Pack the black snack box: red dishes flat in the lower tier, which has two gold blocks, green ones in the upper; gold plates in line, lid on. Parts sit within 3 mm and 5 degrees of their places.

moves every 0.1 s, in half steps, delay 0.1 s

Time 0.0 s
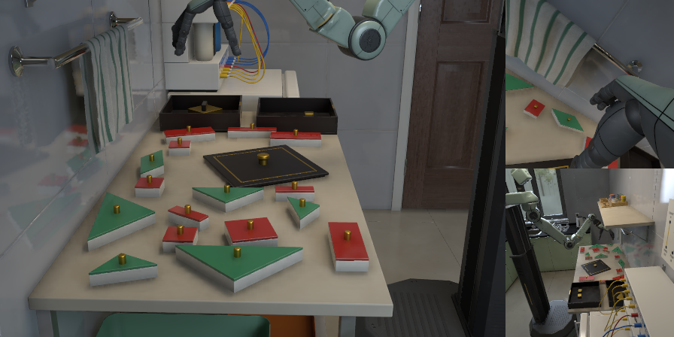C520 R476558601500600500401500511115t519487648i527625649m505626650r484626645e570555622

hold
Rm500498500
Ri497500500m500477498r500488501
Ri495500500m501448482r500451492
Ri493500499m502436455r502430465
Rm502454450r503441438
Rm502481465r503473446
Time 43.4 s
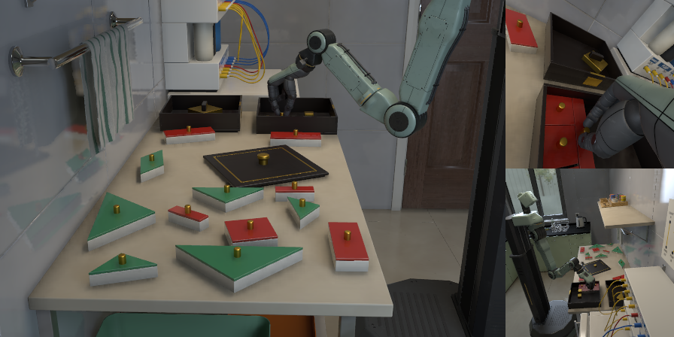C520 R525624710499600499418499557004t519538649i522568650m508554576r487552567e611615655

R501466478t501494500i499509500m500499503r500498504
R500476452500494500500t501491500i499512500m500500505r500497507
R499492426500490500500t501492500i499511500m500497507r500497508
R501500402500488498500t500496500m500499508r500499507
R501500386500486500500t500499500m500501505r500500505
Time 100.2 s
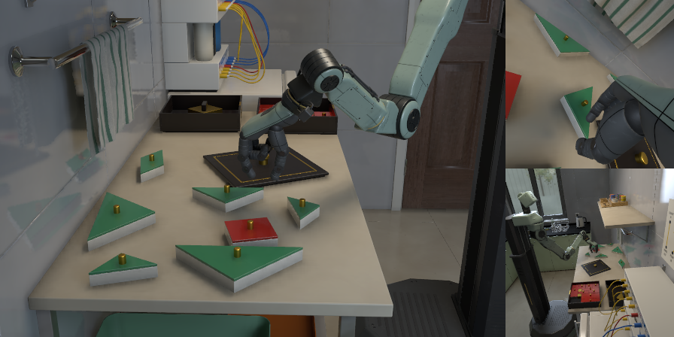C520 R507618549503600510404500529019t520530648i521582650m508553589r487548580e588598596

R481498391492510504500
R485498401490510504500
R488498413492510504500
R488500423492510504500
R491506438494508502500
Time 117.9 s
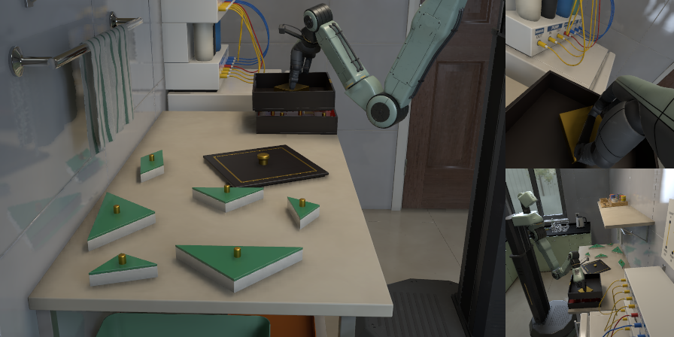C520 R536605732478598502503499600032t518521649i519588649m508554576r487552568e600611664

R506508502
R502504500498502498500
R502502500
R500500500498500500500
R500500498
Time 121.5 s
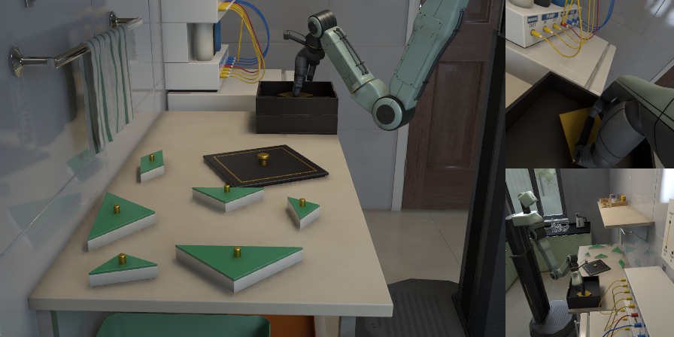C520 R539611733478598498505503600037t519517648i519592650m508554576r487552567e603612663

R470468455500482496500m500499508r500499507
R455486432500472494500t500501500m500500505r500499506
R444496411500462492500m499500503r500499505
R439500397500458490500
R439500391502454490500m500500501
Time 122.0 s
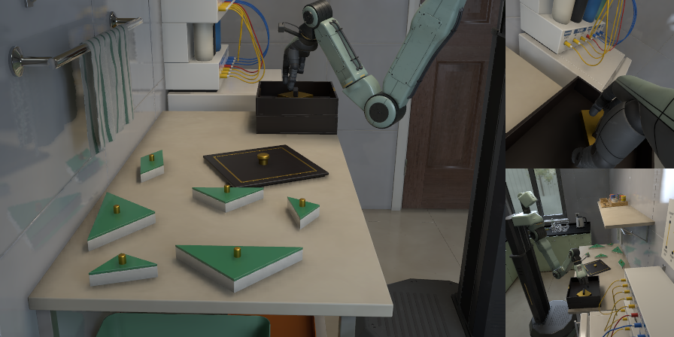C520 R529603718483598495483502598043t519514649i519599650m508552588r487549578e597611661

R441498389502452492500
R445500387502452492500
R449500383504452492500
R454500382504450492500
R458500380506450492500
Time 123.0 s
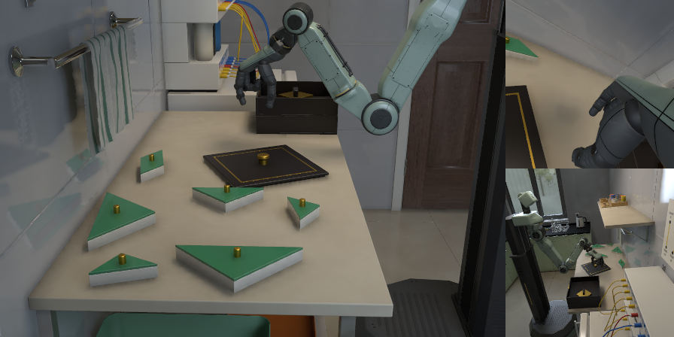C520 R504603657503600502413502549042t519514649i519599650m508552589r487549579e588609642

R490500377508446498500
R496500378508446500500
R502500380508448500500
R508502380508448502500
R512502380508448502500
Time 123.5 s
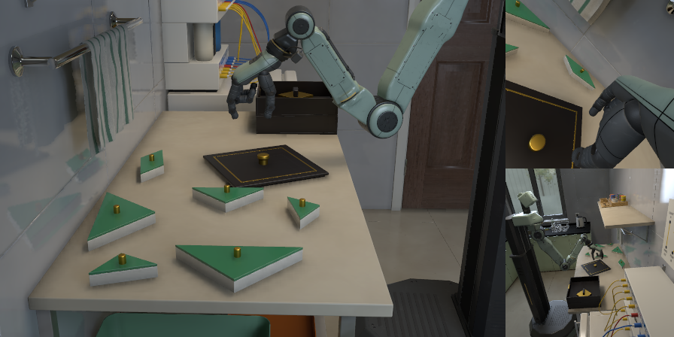C520 R501603620501599515400501495042t519514649i519599650m508552589r487549579e587608631

R518502381510448502500
R524500381508448504500
R530500381508448506500
R534500383508448506500
R540500384506446506500
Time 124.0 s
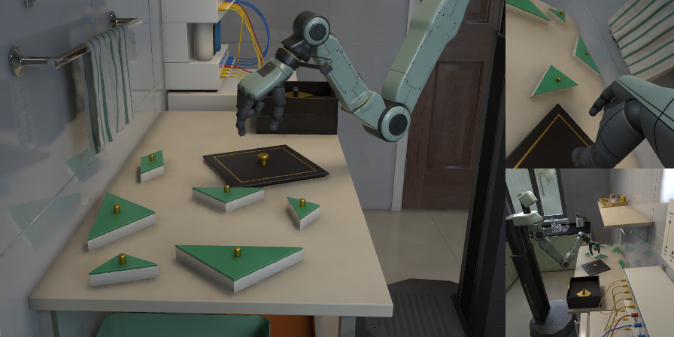C520 R506603587488597522415501448042t519514649i519599650m508552589r487549579e590608621

R545502386504446508500
R551502386504448508500
R555502388504448508500
R557508395502450508500
R557518403502454508500
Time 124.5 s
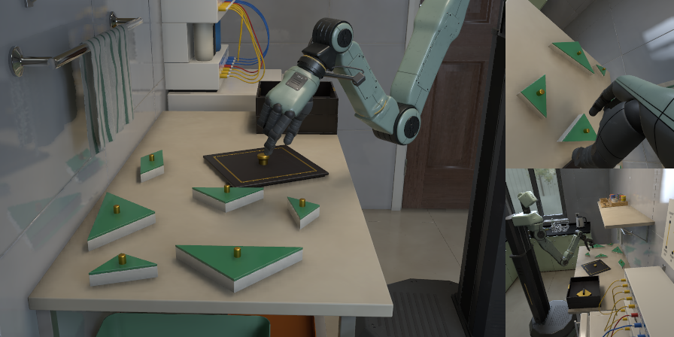C520 R518603555470594518451501413042t519514649i519599650m508552589r487549579e594607612

R548536424500464508500
R534554450500476504500
R517564473498486502500
R506562490
R500544500498498500500
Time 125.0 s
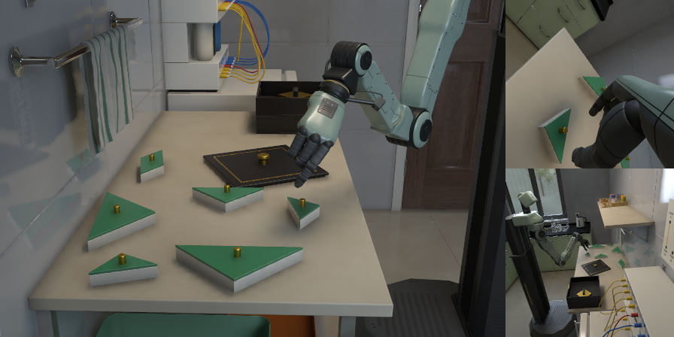C520 R529614536460591510478501402042t519514649i519599650m508552589r487549579e602610612

R500526502
R500512502
R500504500
hold
hold
R500512502t500502500i500498500
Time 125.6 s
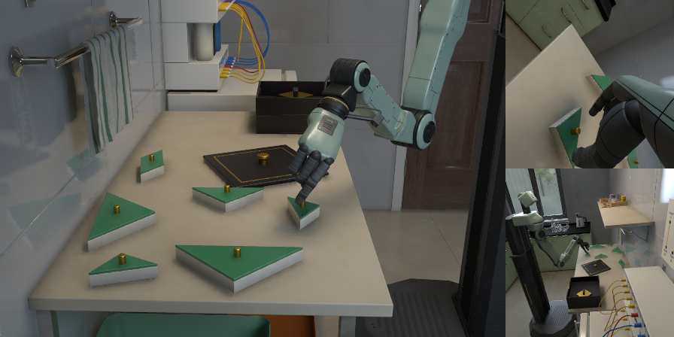C520 R529621536460591508479500402042t519514649i519599650m508552589r487549579e605611614

R498524502500502498500t500505500i500495500
R498524502i500495500
R500516500500500500500t500504500i500495500
R502510500t500504500i500495500
Rt500504500i500495500
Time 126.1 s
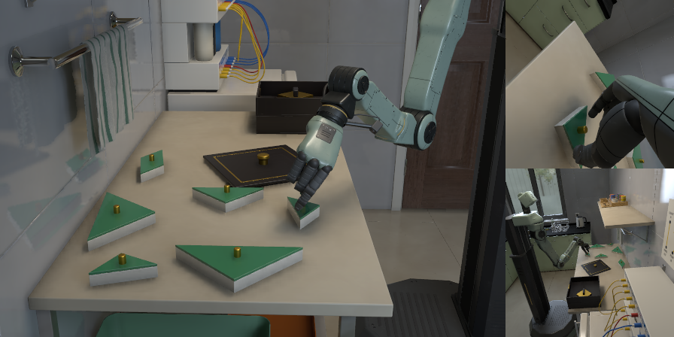C520 R529626536461592509478500402035t519519649i519593650m508552589r487549579e606612616

Rt500504500i500495500
Rt500504500i500495500
Rt500504500i500496500
Rt500504500i500495500
Rt500504500i500496500
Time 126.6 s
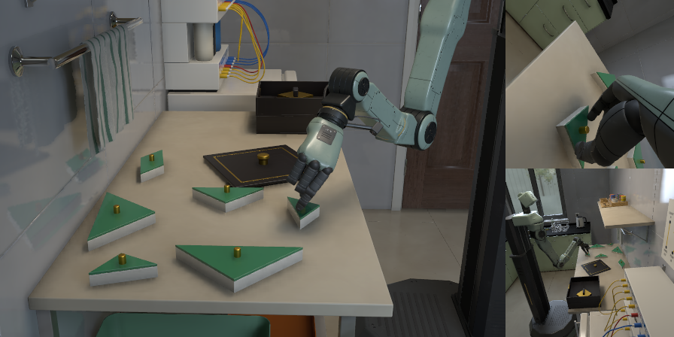C520 R529626536461592509478500402025t519525649i520586650m508552589r487549579e606612616

Rt500504500i500495500
Rt500504500i500495500
Rt500504500i500495500
Rt500505500i500495500
Rt500505500i500495500
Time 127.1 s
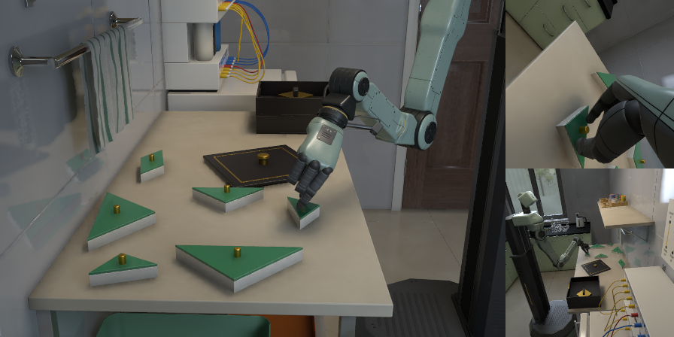C520 R529626536461592509478500402016t519530649i520579650m508552589r487549579e606612616

Rt500505500i500495500
Rt500505500i500495500
Rt500505500i501495500
Rt500505500i501495500
Rt500505500i501495500
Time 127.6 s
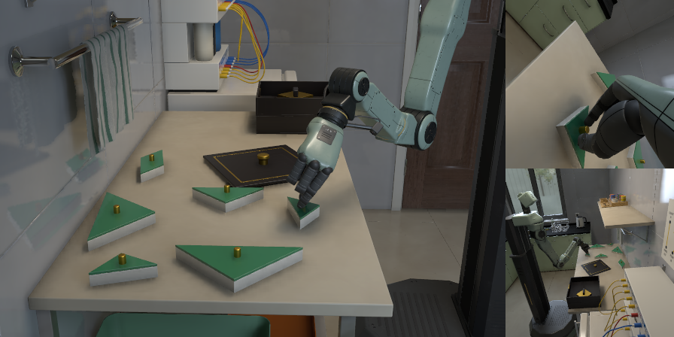C520 R529626536461592509478500402005t519538649i521572650m508552589r487549579e606612616

Rt500505500
Rt500503499i500497499
Rt501506497i501493497m500500497r500500498
Rt501509497i501491497m500500496r500500496
hold
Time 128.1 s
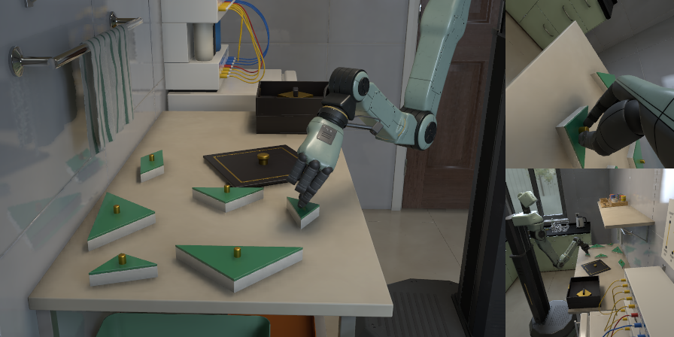C520 R529626536461592509478500402001t519541649i522569650m508552589r487549579e606612616

R500500500m500500496r500500497
Ri501491497m500500496r500500497
R500498500m500500496r500500497
R498490502m500500496r500501497
R496476506500502500500m500500496r500501497
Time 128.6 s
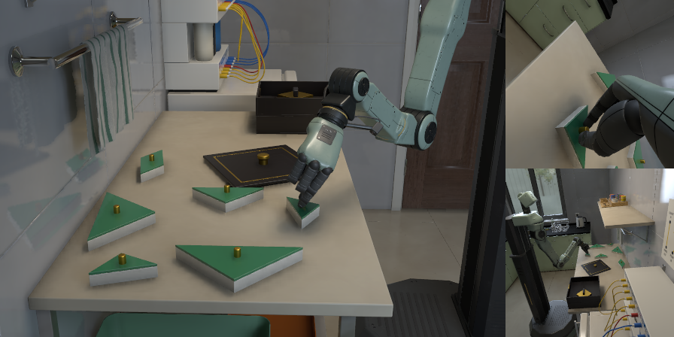C520 R529626536461592509478500402000t519541649i522568650m508552582r487549573e606612616

R489450522500506500500
R478426541500510500500m500501497r500501497
R465416568500518500500
R456416594500526500500
R453414610500528500500m500501499r500501499
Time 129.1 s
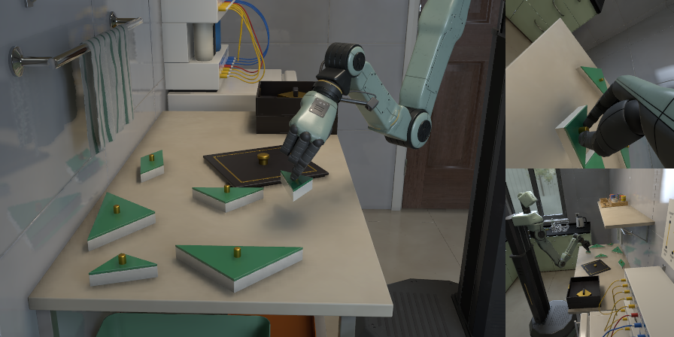C520 R525614543461591511473500404000t519541649i522568650m508553577r487550569e601610614

R454420618502530498500
R456442620502532498500
R460468622502534500500
R466486623502534500500
R472496625502532500500
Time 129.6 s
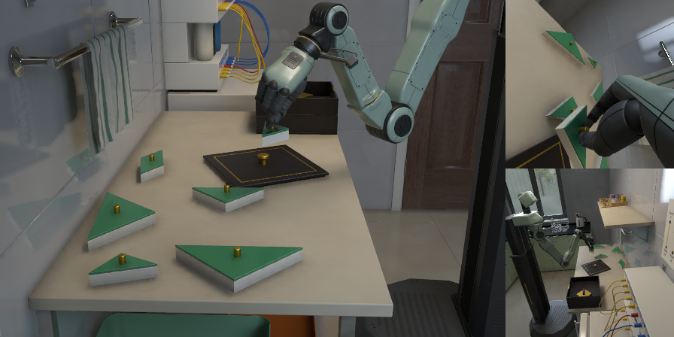C520 R513594578466592521445499417001t519541649i522568650m508554576r487552568e590608619

R476498625502532500500
R482500625504534500500
R488500628504534500500
R492500628502534500500
R498500628502534500500
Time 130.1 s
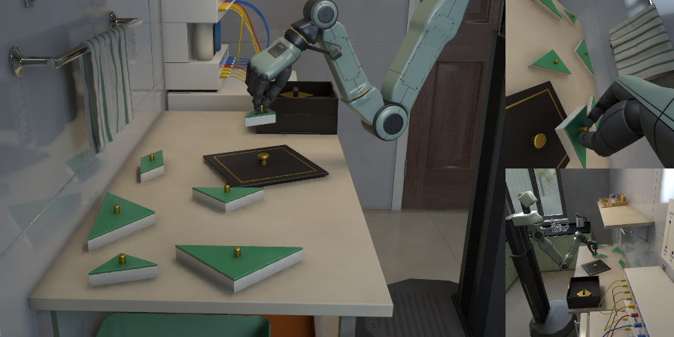C520 R508593609474592530424500435001t519541649i522568650m508554576r487552568e590609630

R502500626502534500500
R508500627502532500500
R514500627502532500500
R520500627502534500500
R524500625502534500500
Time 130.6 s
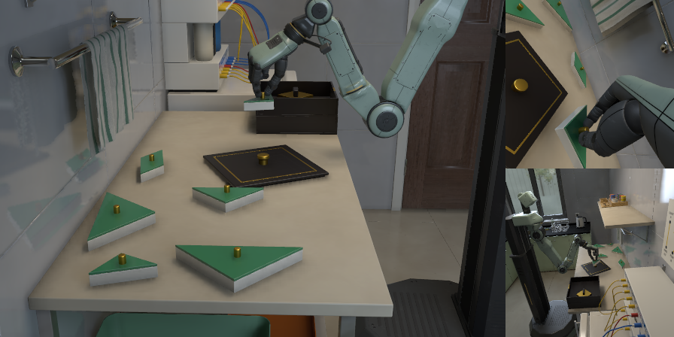C520 R509593648485592537407499464001t519541649i522568650m508554576r487552568e591611642

R528500623502532498500
R534500624502530498500
R538500622502530500500
R542500620502532500500
R546500618504532498500
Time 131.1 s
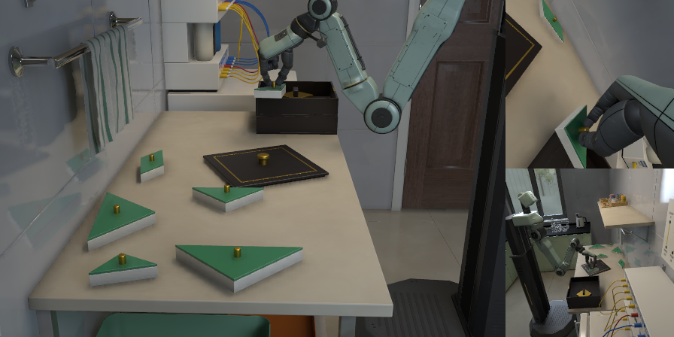C520 R519593682497592539400499493001t519541649i522568650m508554576r487552568e594611652

R550500619504530498500
R555500617502530500500
R559500615502530500500
R561500613502528498500t502509497i501492497
R563500609502528498500
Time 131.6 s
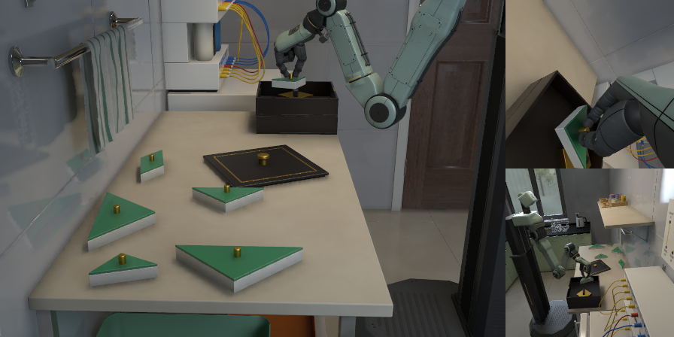C520 R532593711507592539402500519001t519541649i522568650m508554576r487552568e598611663

R561498603502526500500
R560498595502524500500
R547502570502518498500
R530506545502512498500
R515508523
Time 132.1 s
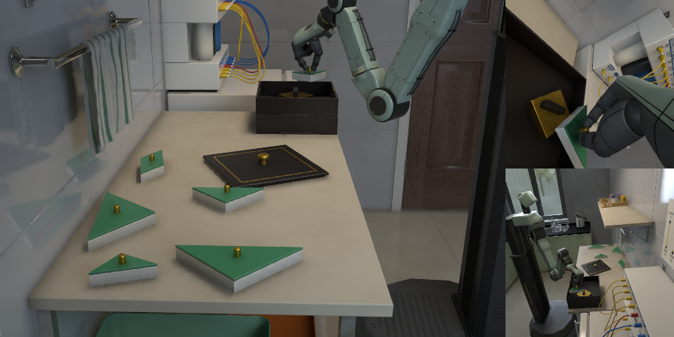C520 R549593739517592536409500542001t519541648i522568650m508554576r487552568e602609673

R506508506502502500500
R500506500
hold
R500500500
hold
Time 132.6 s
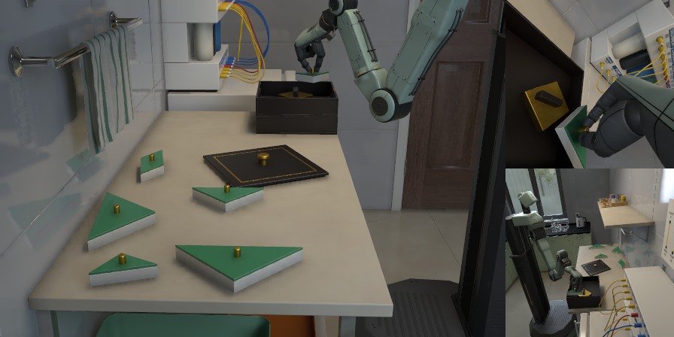C520 R552595743518591536411500545001t519541648i522568650m508554576r487552568e604610673

R500502500
R500510500500504504500
R502520502502508506500
R506526506
R510528508
R508526506500500502500
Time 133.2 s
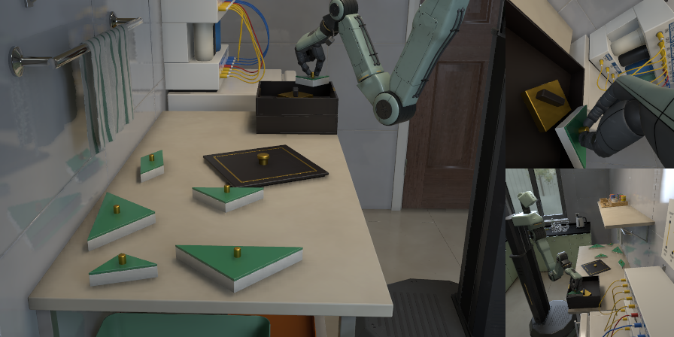C520 R552599744517592536413497549001t519541648i522568650m508554576r487552568e606611670

R502520504
R500514500
R500510498
R500506498
R500502500
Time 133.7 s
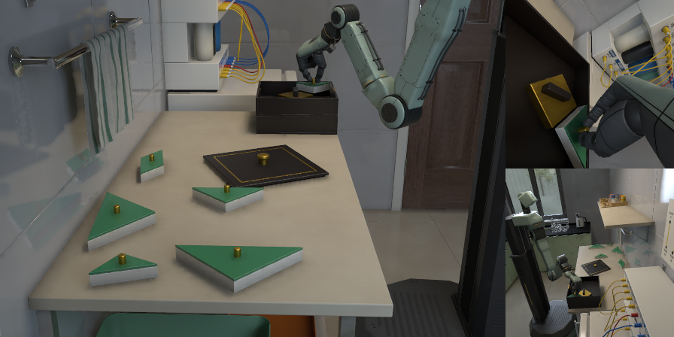C520 R553605745517592536413497549001t519541648i522568650m508554576r487552568e610613667

hold
hold
R500508500500500498500
R500516500
R498518500
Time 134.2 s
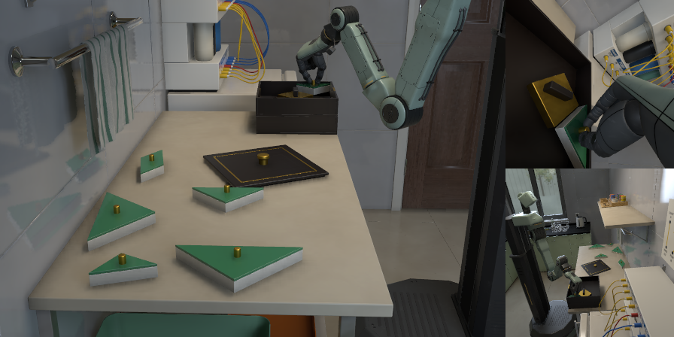C520 R553606745517592536413497549001t519541648i522568650m508554576r487552568e610613666

R496518500
R496514500
R498508500
hold
hold
